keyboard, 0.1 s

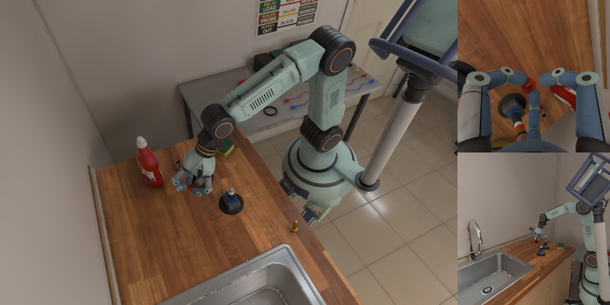R -128 727 475, -39 89 -24, -82 -22 52, 23, tips 0 -20 133, 15 8 131, -17 11 133. Base. Camera 834, 0 76 65, 100 0 0

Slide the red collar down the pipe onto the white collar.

> d22 r10 w3 q1 x16 thumb 0 1 -1 middle 1 -1 -1
